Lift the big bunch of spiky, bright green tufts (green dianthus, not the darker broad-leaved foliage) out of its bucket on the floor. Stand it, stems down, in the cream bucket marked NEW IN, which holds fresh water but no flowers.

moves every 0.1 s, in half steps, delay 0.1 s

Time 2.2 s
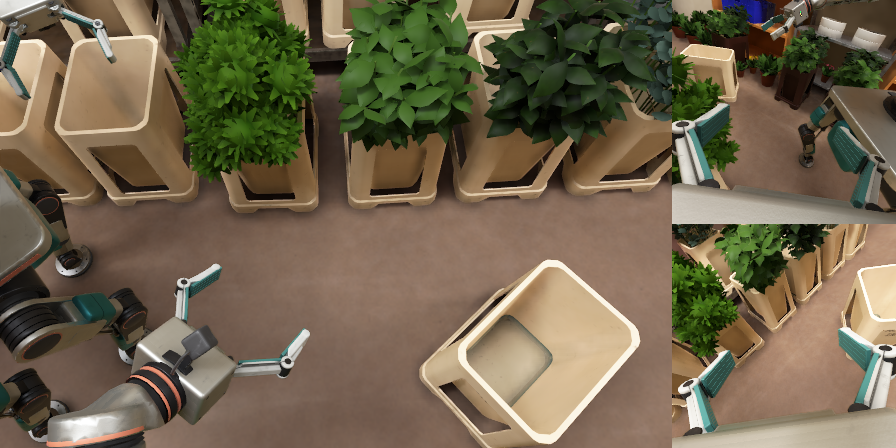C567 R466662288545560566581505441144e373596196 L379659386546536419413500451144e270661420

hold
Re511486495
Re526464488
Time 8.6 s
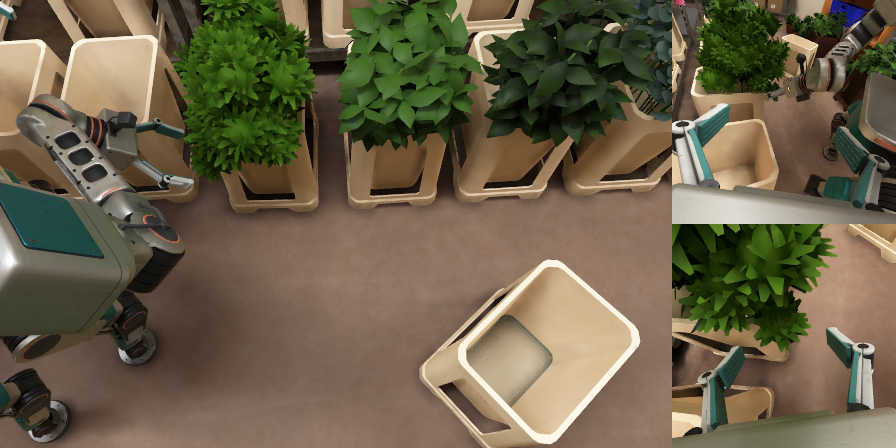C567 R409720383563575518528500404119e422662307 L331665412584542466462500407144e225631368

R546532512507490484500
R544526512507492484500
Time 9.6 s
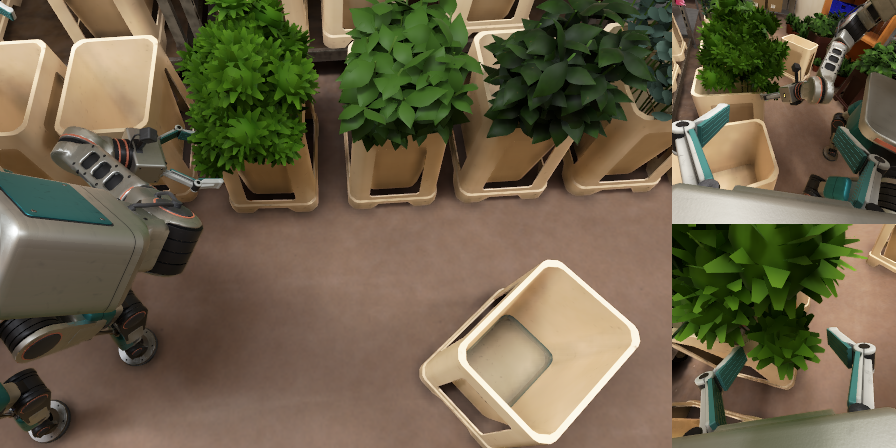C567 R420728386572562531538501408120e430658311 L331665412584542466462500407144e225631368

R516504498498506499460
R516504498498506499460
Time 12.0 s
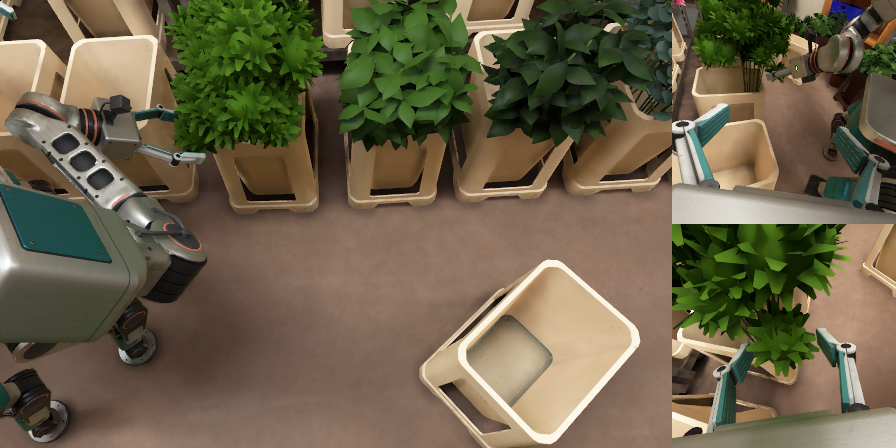C567 R418699383569564532540503408094e432660301 L331665412584542466462500407144e225631368

R526404478517486475500e523496460
R526412481516488474500e517498457
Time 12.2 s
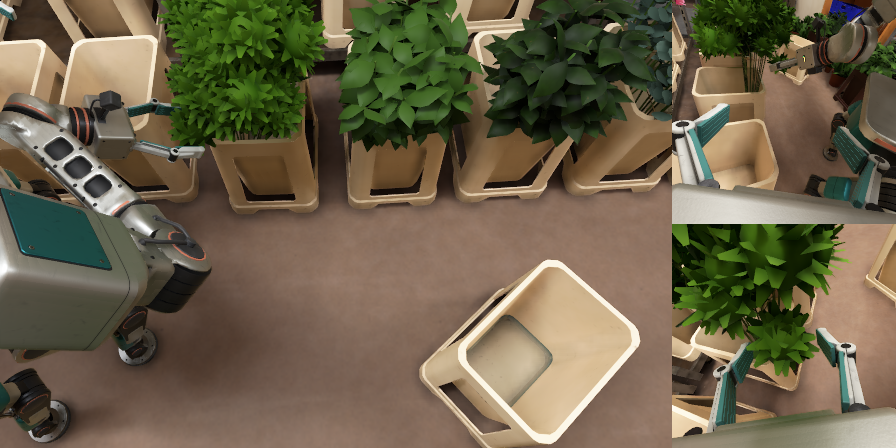C567 R420690381571560537544504410094e434659298 L331665412584542466462500407144e225631368

R525416484518490471500e511500460
R523420486520492471500e511498467
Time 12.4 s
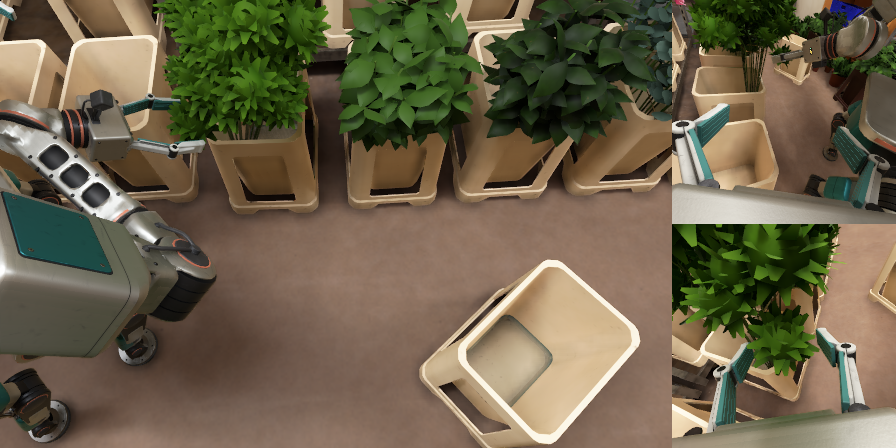C567 R422684379573553543548505412094e436659295 L331665412584542466462500407144e225631368

R520424489520494471500e511498475
R519426492520496471500e509496479
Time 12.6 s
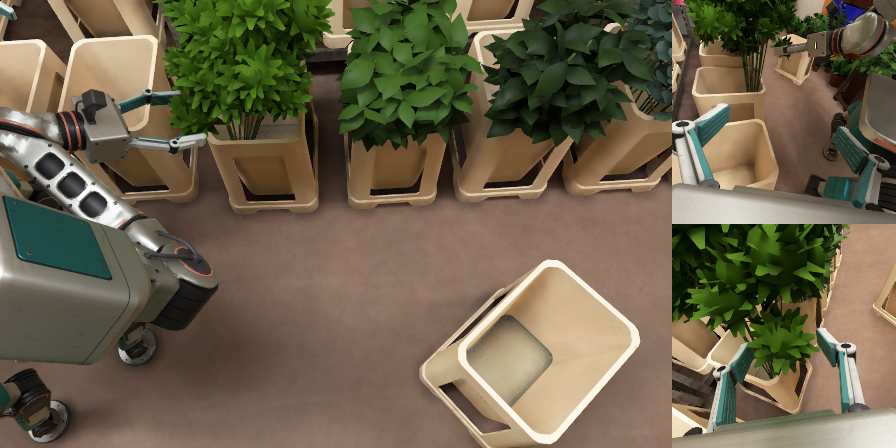C567 R424677378576545547550505414094e437659292 L331665412584542466462500407144e225631368

R517424494520496471500e509496486
R516422496520498471500e509496488
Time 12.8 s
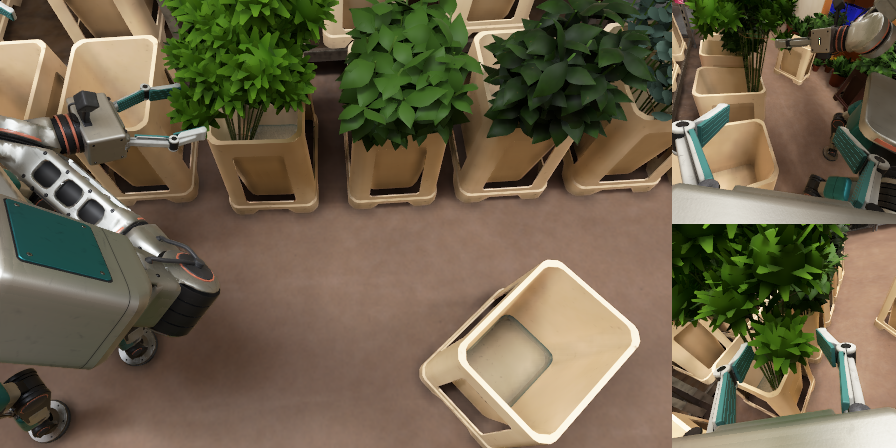C567 R426672377578537550552506414094e437659290 L331665412584542466462500407144e225631368

R516426496518498473500e511494495
R514430499518500473500e508496498
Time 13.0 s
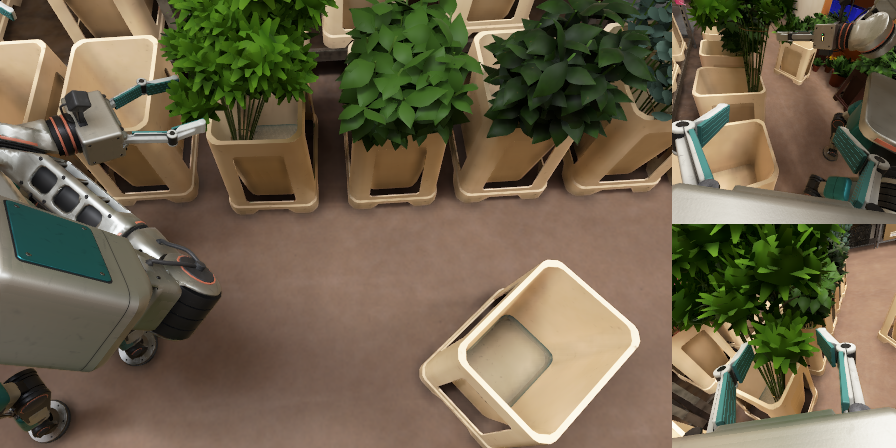C567 R427666377580529552553505415093e438658289 L331665412584542466462500407144e225631368

R510444500515502478500e506496499
R508458500512502483500e501498498
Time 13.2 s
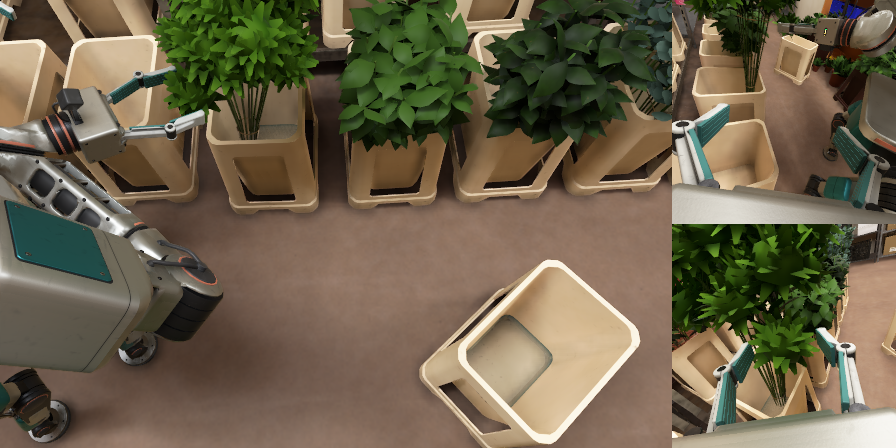C567 R428660377582521553554505416093e439658289 L331665412584542466462500407144e225631368

R504474501e500500498
hold
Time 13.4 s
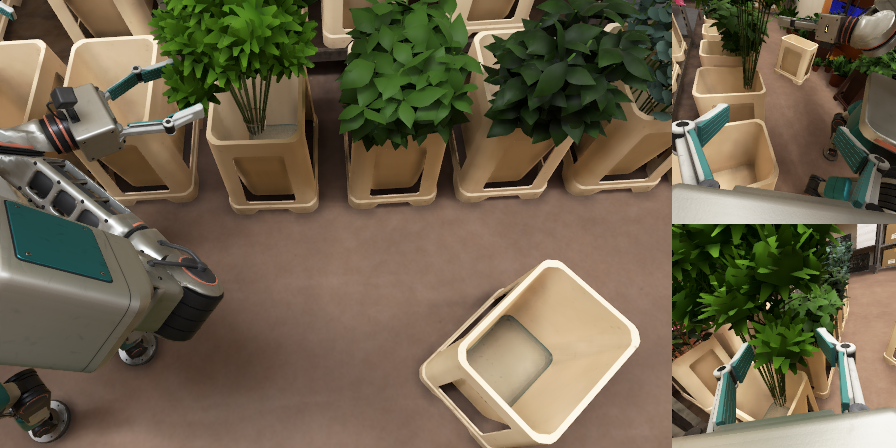C567 R429656377583515554553505416093e439658288 L331665412584542466462500407144e225631368

R500494500505500495500
hold
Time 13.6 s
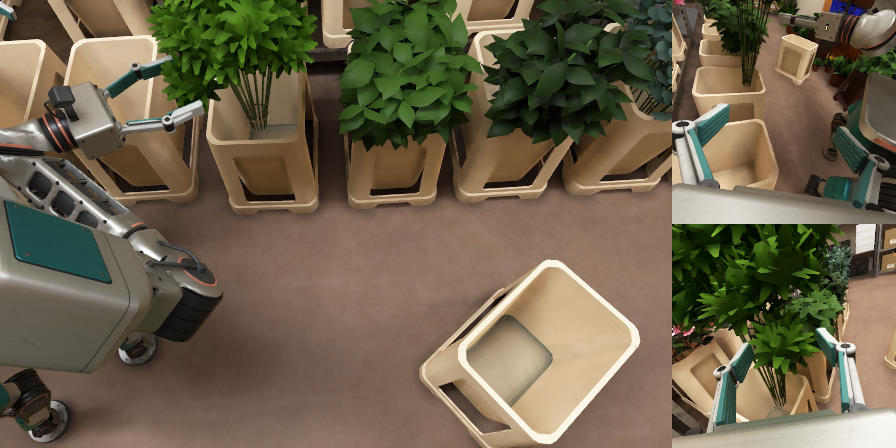C567 R429655377583514553553505416093e439658288 L331665412584542466462500407144e225631368

R500496500505500497500
R500498500505500497500
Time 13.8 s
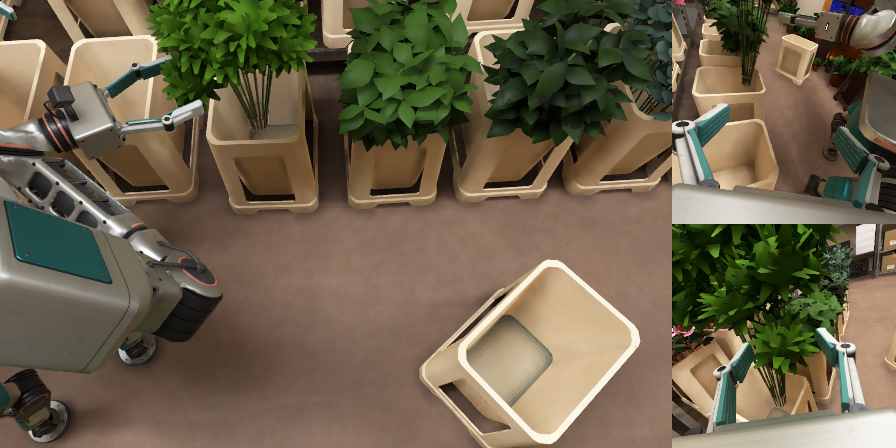C567 R429655377583514554553505416093e439658288 L331665412584542466462500407144e225631368

hold
hold
